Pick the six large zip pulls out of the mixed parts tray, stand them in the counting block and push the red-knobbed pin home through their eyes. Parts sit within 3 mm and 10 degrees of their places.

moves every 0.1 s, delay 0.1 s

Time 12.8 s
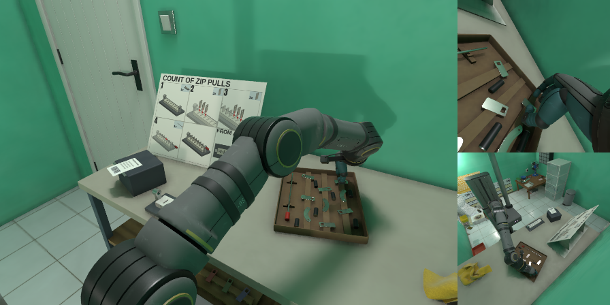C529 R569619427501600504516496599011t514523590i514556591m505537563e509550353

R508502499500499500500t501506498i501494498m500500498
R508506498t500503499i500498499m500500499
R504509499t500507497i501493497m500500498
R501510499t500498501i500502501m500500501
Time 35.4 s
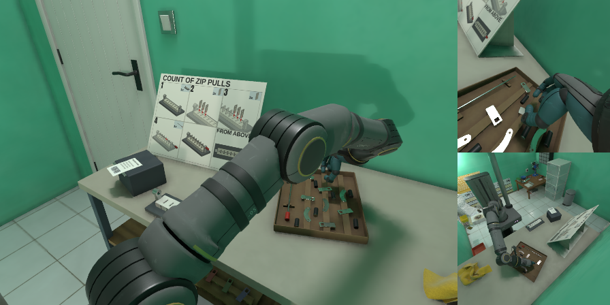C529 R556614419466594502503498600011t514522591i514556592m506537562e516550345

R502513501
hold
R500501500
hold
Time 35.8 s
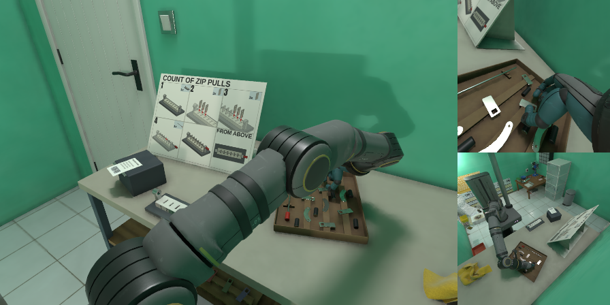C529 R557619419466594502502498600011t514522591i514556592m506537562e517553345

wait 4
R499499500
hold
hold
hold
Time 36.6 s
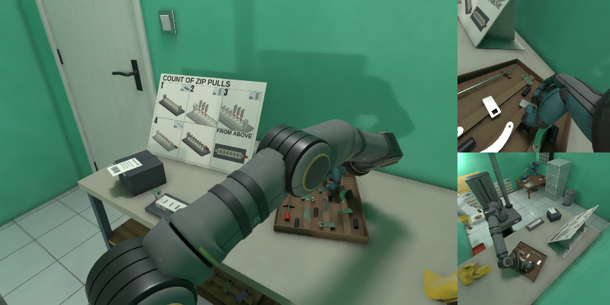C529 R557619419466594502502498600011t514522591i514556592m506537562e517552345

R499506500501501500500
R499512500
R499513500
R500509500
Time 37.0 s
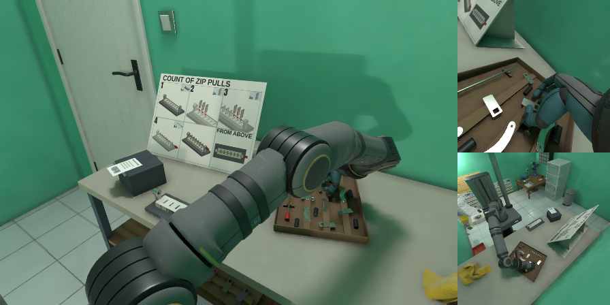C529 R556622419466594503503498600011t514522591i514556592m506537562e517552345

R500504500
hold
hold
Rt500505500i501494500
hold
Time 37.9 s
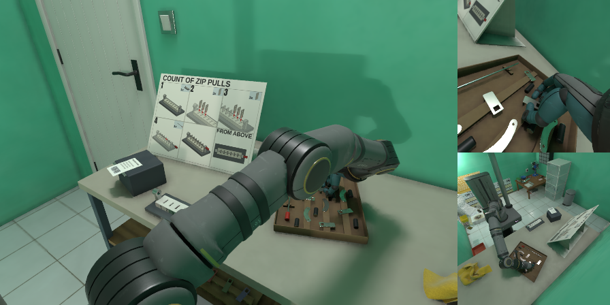C529 R556623419466594504503497600004t515527591i515550592m506537562e517553345

R500499500t500500499i500497498
R500497500t500503498i501495497m500500498
R500492499t500505497i501494497m500500497
R500486499t500505498i501495498
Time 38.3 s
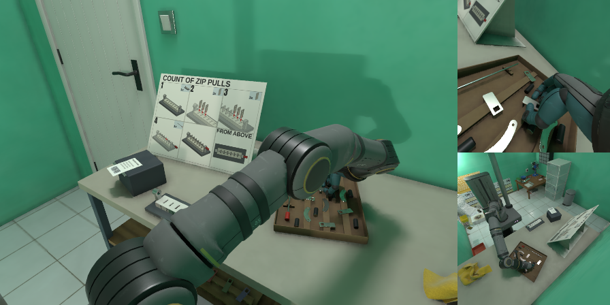C529 R556622419466594503503498600005t515526590i516549591m506537560e517553345

R500485499t500504499i500496499m500500497
R500491500t500503499i500497499m500500497
hold
Rm500500498
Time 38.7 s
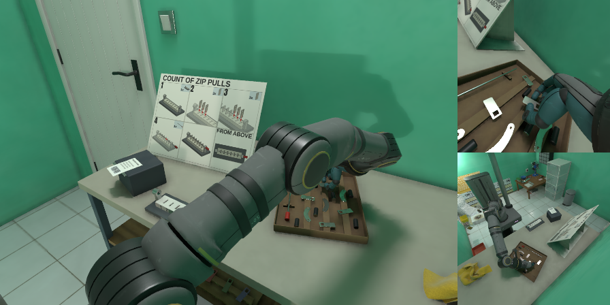C529 R556619419466594503503498600004t515526590i515549592m506537557e517551345

hold
hold
R493491500
R483483501499500501500
R464480502498501503500
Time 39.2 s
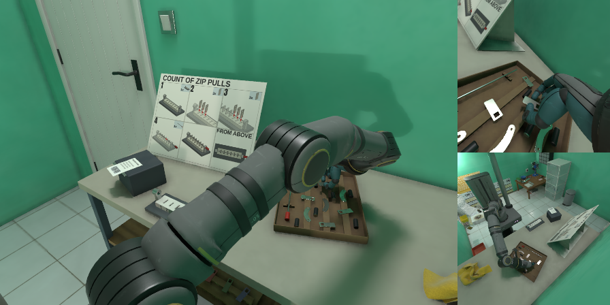C529 R555617419466594504503498600004t515526590i515549592m506537556e516550344

R448484502496502505500e472458499
R437490502496503506500
R432494503496503506500t500504498i501496498m500501499
R431498504t500505498i501495498m500501498
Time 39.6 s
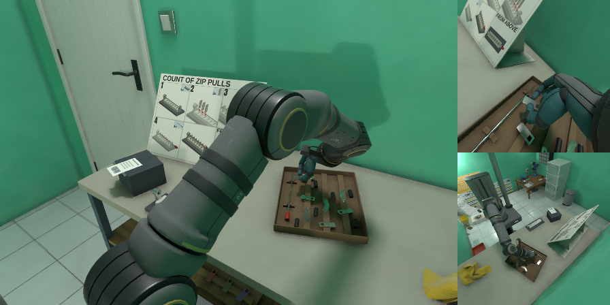C529 R532612419460592501507503600005t515526590i515549592m506537556e505532342

R430501505t500506497
R432504506501499498500i501494497m500500498
R435508507502499495500t500507497i501493497
R444514507503499494500t501507497i501493496
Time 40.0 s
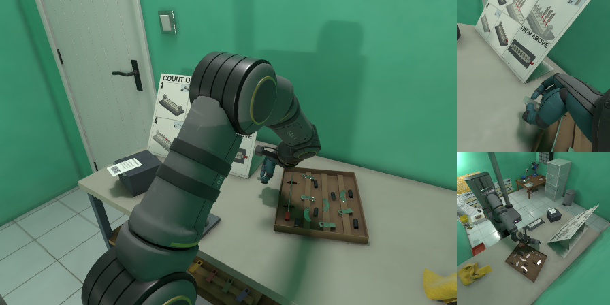C529 R507613420461592501507502600005t515526590i515549592m506538553e495523339

R454520506503499495500t501508497i501492496
R467524503t501507497i501493496
R478525502t501505498i501495498
R488521501500500500500t501504498i501496498
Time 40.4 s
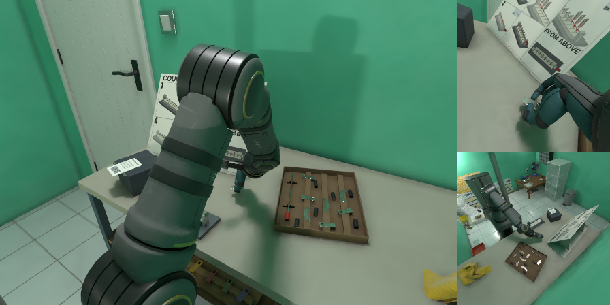C529 R493621421466594503507499600005t515526590i515549592m506537553e494523340

R495516500t500504498m500500501
R499508500m500500502
hold
R501500500
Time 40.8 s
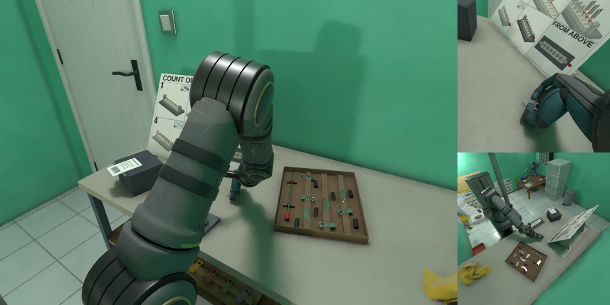C529 R491626421466594503507499600005t515526590i515549592m506537555e497525341

hold
hold
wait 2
Rt500502499i500498499
R501498500t501500500i500499500
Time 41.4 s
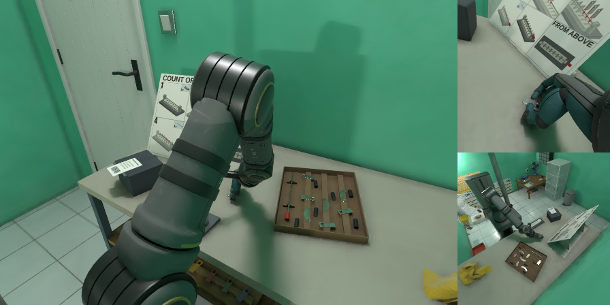C529 R492626421465594503507499600005t515526590i515549592m506537555e497525341

Rt500499500i500501500
R501497500t500498500i500502500
R500494500t500497500i500503500
R500490500t499495500i499507499m500499503
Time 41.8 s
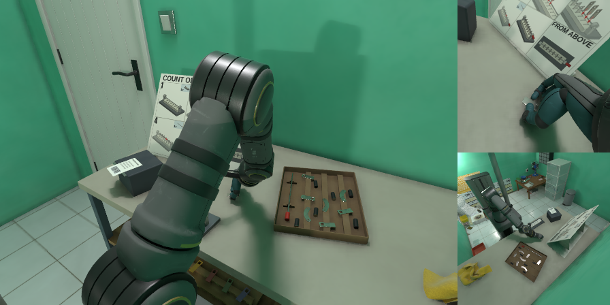C529 R492625421465594503507499600006t515525590i515549592m506537555e496525341

R501486500500498506500t499498500m500500505
R502484500501496513500
R503489499501494519500m499500504
R503496499500494520500t500501500m499499503
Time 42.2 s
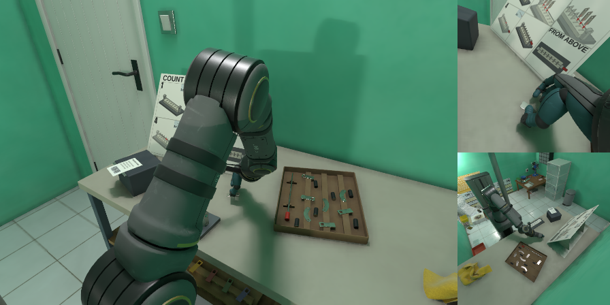C529 R492620422456590502504499600012t514522590i514556591m506537560e497525341

R502505499500496516500
R501509500500497511500m500500501
R500507500
hold
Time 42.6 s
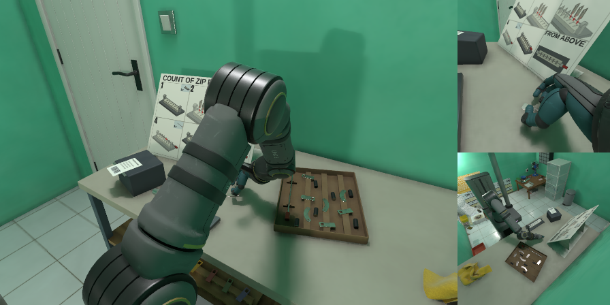C529 R491621421440580499498500600011t514522590i514556591m505536562e502531344

hold
R501500499
hold
R501500499500501500500
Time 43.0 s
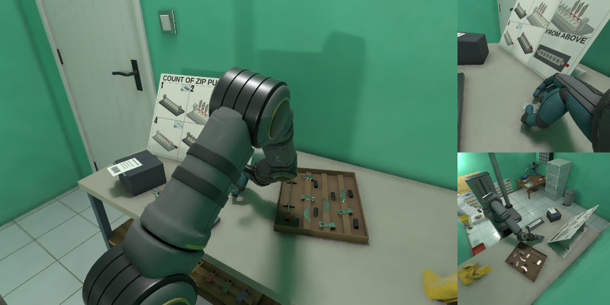C529 R492622421440580499498500600011t514522590i514557592m505537562e502531344

R501501498500504500500
R502503497500507500500e498496497
R501507496500506500500
R501510498
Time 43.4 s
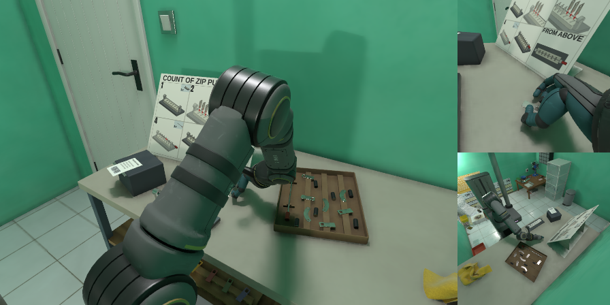C529 R492623420440580502504500600011t514522590i514557592m505537562e502530343

R501510499
R501508500
hold
hold
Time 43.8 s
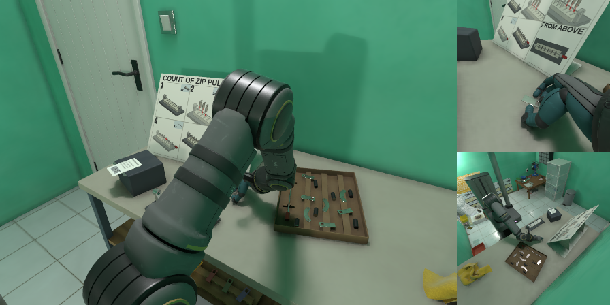C529 R492626420440580503505500600011t515522590i514556591m505537562e503532344

R500501500
hold
hold
Rt500505500i500495500
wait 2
Ri501495500
hold
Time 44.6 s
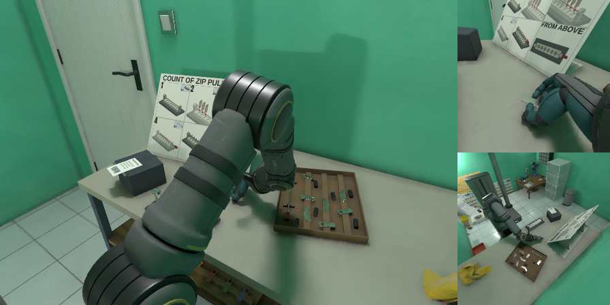C529 R492626420440580503505500600005t515527590i515552591m505537562e503532344

Rt499501500i500496500
R500499499t499498500i500499500
R500497499t499501498i500497498m500500499
R500494499t500504497i501495497m500500497
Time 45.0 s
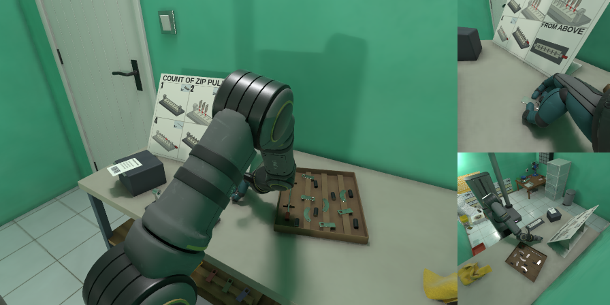C529 R492626420440580503505500600004t515526590i515550592m505537562e503531344

R501489500t501506498i501494497
R501489500t501504499i501496499m500500497
R500493500t500503499i500497499m500500497
R500497500t500503499
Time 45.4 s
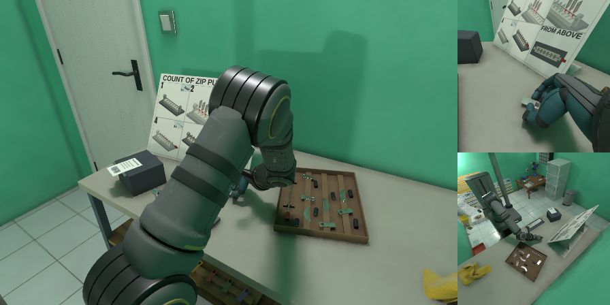C529 R492623420440580503505500600004t515526590i515549592m505537559e502530343

Rm500500497
hold
hold
R499487498
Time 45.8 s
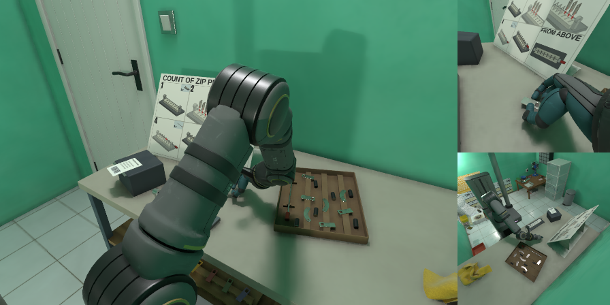C529 R492622420440580503505500600004t515526590i515549592m505537555e501530342

R497473497500501499500
R492458496497503494500
R488452496493504488500
R487455495490505486500t501504498i501496498
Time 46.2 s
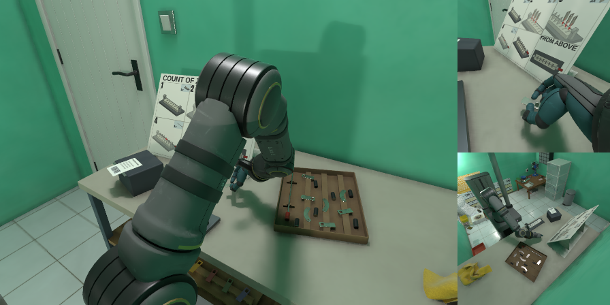C529 R490612419444583503507502600004t515526590i515549592m505537555e492520337

R488464493488506486500t501505498m500501499
R490474491488506487500i501495498m500501498
R491480491488505488500t500506497i501494497
R491484490487505489500t500507497
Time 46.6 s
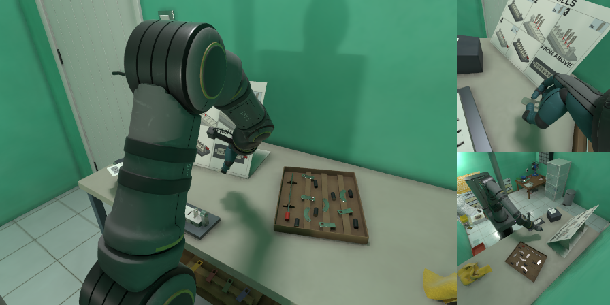C529 R487599416460591494516513598005t515526590i515549592m505538554e479513330

R491486489486505489500m500500499
R490488486486505488500
R489490484485505487500
R487491481483504484500
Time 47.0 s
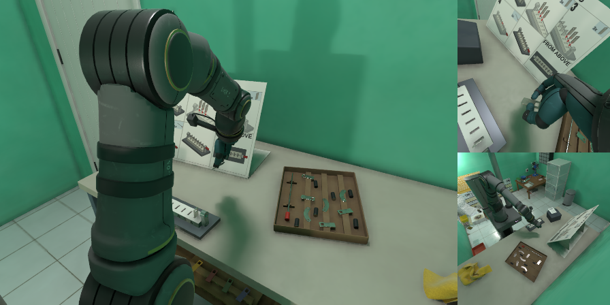C529 R483595411474595481525526593004t515526590i515549592m505538553e473510326

R485493479481504481500
R483495479482504476500
R482498480484503472500
R481502485489502468500t501508497i502493496
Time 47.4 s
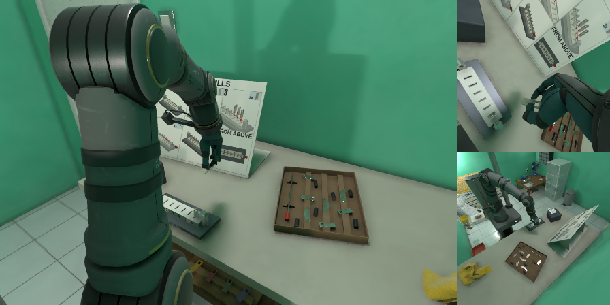C529 R479592402497592462538536585004t515526590i515549592m505538553e468510324

R481506491495501466500
R481511496500501466500
R481516499503501467500
R481522497503502469500
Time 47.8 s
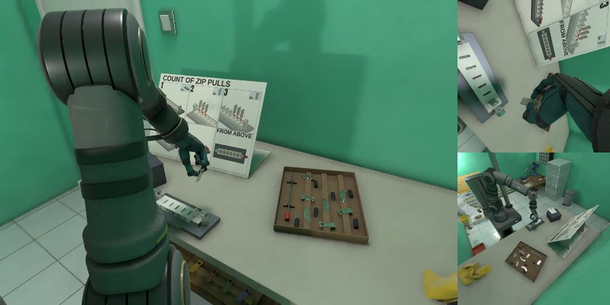C529 R473595399535584458552520583004t515527590i517549592m505538553e462512330

R481526495501503472500
R484530493499503479500t501506497i500494497
R488531493498503487500t501507497i500493497
R493527495498502494500
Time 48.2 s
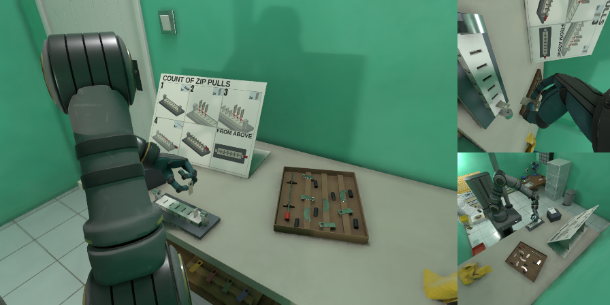C529 R467604397559569458558500581004t515527591i517549592m505538553e453519342

R497521497
R500512498
R501506499t501505497i500495497
Rt501503498i500496498
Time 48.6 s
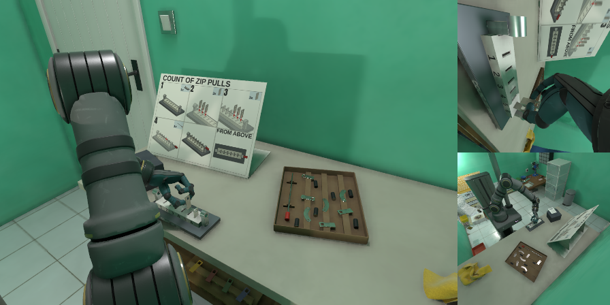C529 R466611396561567457559498581004t515527591i516549592m505538553e451522345

Rm500500501
Rm500500502
hold
hold
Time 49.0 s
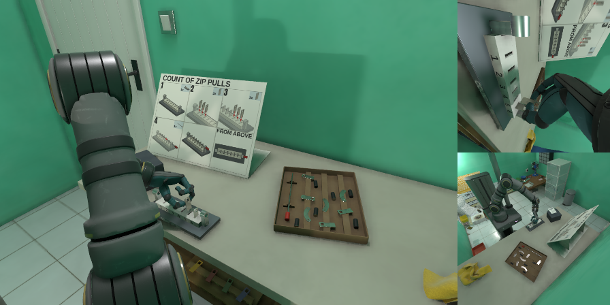C529 R466611396561567457559499581004t516526591i516549592m505538555e451522345

hold
hold
R502500500
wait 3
R502500499501496504500
R502501498502493508500
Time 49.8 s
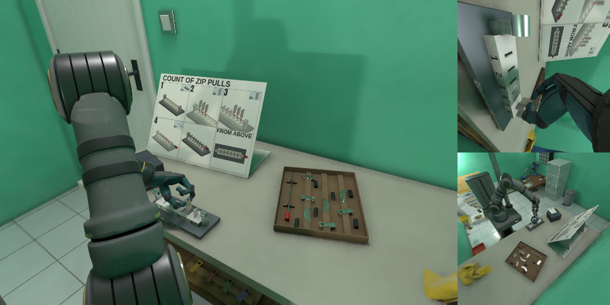C529 R466611396561567457559499581005t516526591i516549592m505538555e452522345

R502503498
R501505499
R501508500500499501500
R501508500
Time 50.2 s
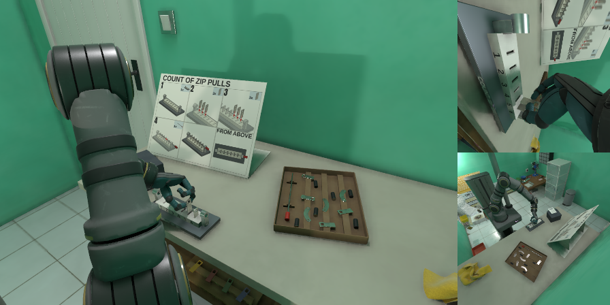C529 R466613395558571461554501584005t516526591i516549592m505538555e453520343

R501508500
R501507500
R501505500
hold
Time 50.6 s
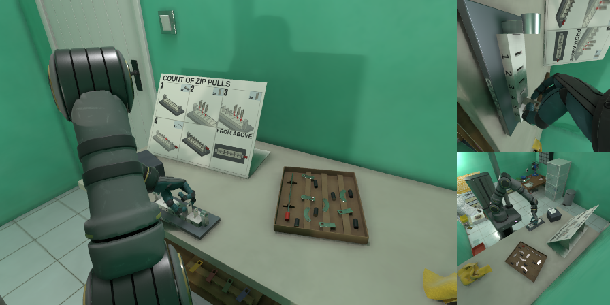C529 R466616395558572462554502584005t516526591i516549592m505538555e453521344

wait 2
Rt500502499i500498499
R501498500t499500500i500499500
R501496500t500499500i500501500
R501493500t500498500i500502500
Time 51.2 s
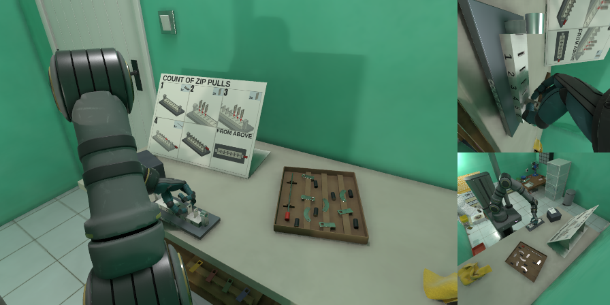C529 R466616395558572462553502584005t515526591i515549592m505538555e453521344

R501488499t500497500i500503500
R501483499t499495500i499507500m500499503
R501481499t499498500m500500505
R501483500i499504499m500500505
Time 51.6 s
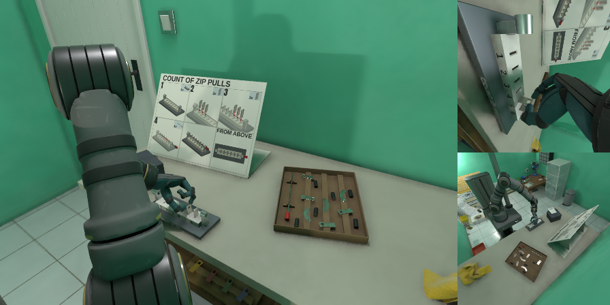C529 R466612395558572462553502585009t515523591i515552592m505537555e453520342

R501489500m500500505
hold
hold
hold
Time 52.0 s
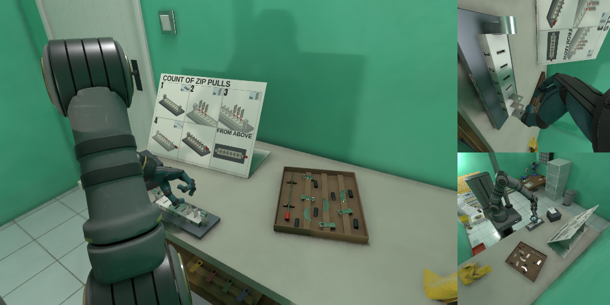C529 R466608395558572462553502584011t514522590i514556591m505537562e455518340

R508488504501500501500t500497500i500503500
R517477510502500504500t499491501i499508500
R530469523505501513500t498486502i498514501
R539471535509502523500t498485506i498517507
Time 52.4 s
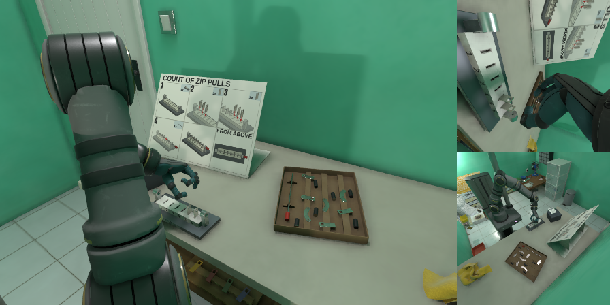C529 R469603398556574463553502584018t514518591i514561591m505537562e456516338

R544476545511503531500t499485511i499518513
R545482548512504534500t501485512i500515512
R549488549513505534500t501490508
R555493547514505532500t500495503
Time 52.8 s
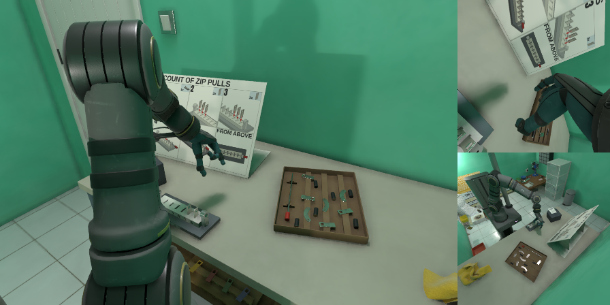C529 R484595417515595471554516582051t513497604i512585605m505537562e468514336

R564497538516504527500t499498500
R571500527517503520500
R575504515518501513500
R576507508518500508500
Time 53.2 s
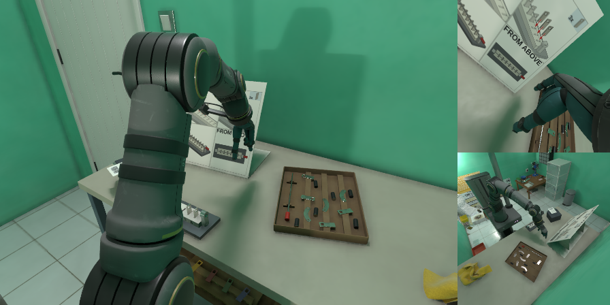C529 R508595431486598489553516583052t513495604i513584605m505537562e482519341

R576512502518498505500
R574517499517497504500
R568524499515497506500
R559529500513498507500
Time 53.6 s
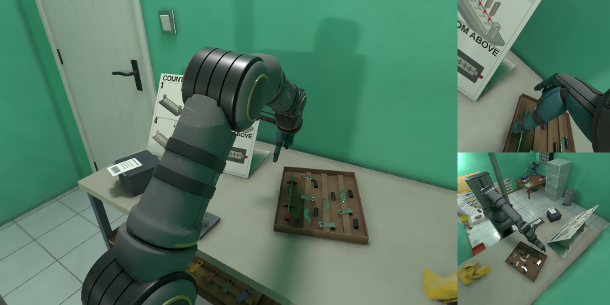C529 R534600433479597509549503587053t512495604i513584605m505537562e500526340

R545532502510499507500
R532533502507499506500
R519529503504500504500
R511524502
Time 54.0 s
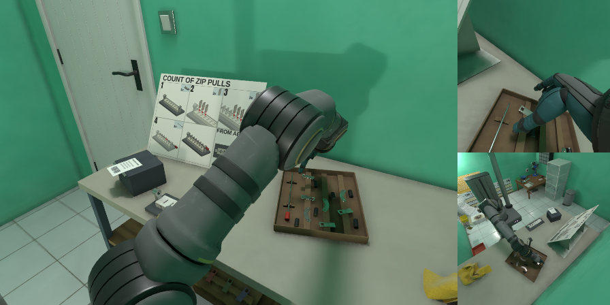C529 R547610435472594517548499588053t512495604i513584605m505537562e512537340

R504514502
R501506500501500500500
R500501500
hold
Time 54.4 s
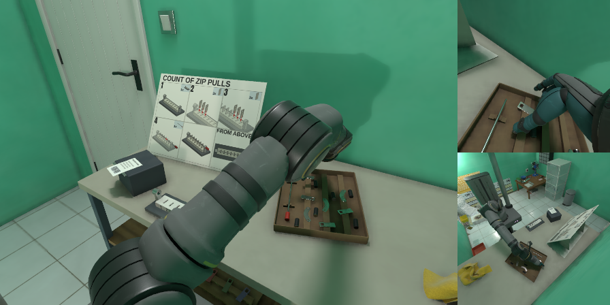C529 R549615435471594518548498587053t512495604i513584605m505537562e515542340

hold
hold
hold
R499499500
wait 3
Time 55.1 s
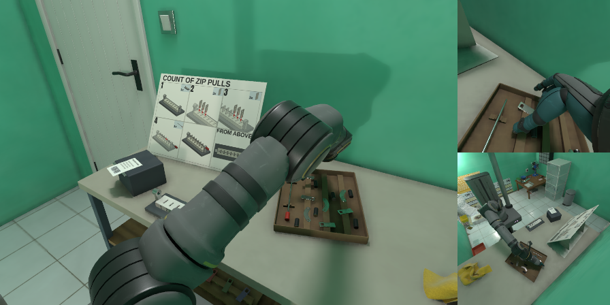C529 R548615435471594518549498587053t512495604i513584605m505537562e515542340

R497498495496500502500
R494497490493500504500
R492495487491500505500
R493496487491500505500
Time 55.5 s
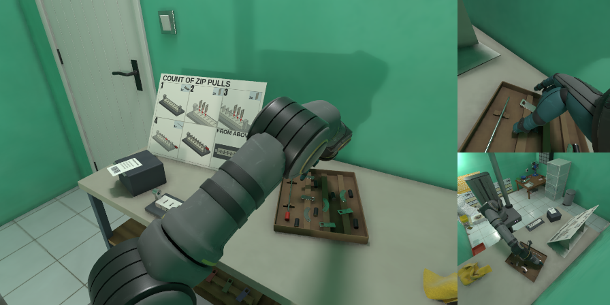C529 R547615432468594512549506587053t512495604i513584605m505537562e513540341

R495499490493499504500
R497503494496499503500
R498508497
R499510499499500501500
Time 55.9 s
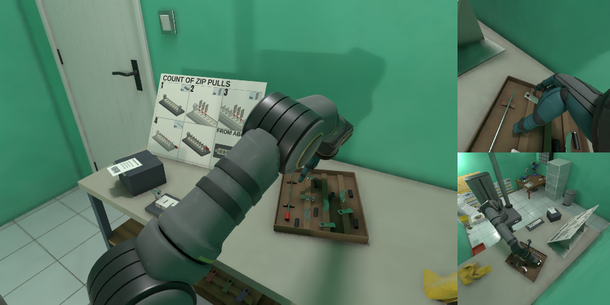C529 R545615429464593506548513587053t512495604i513584605m505537562e513540341

R500509500
R500506499
R499503495
R496501490
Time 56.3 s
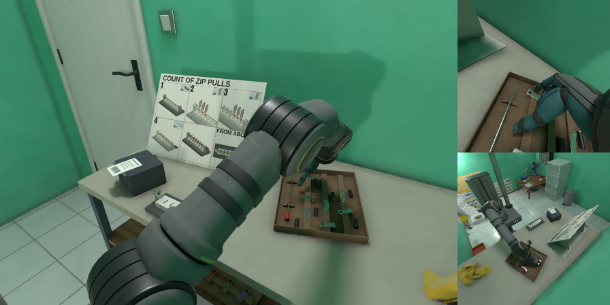C529 R545618429464593505548514587053t512495604i513584605m505537562e513541341

R496500488
R497500489
R498499493
R499497497
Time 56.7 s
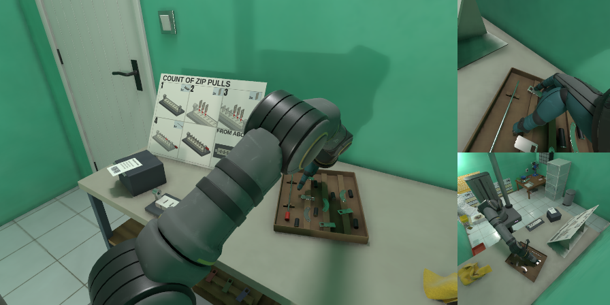C529 R544618425464593505548514587053t512495604i513584605m505537562e513538338

R501490500
R501484502
R501487501
R500493500
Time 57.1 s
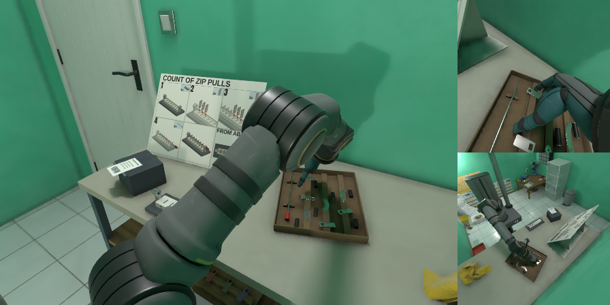C529 R544614425464593505548514587053t512495604i513584605m505537562e512536338

hold
R500499500
hold
R501500501t500503500i500499500
R502501504502500498500t500506496i500494495
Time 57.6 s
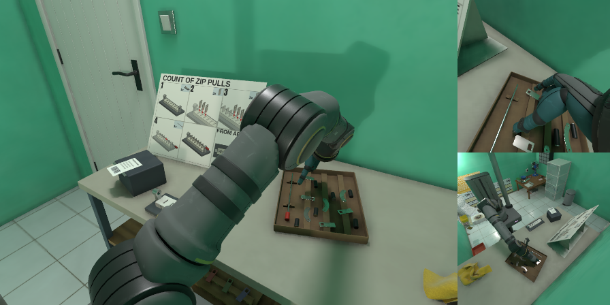C529 R544614425464593505548514587052t512495604i513584606m505537562e512536338

R504503507505500497500t500511490i500490490
R506504510507500496500t500512487i500489487
R507505511507500496500t500510489i500490489
R506504511507500496500t501510493i501490494
